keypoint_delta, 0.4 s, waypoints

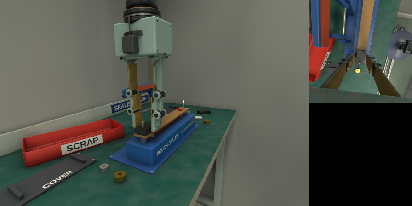R -26 145 427, 0 100 -1, 85 -1 -52, 48. Camera 257, -1 23 97, 100 3 0

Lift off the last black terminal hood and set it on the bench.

R500506499500500502500500502
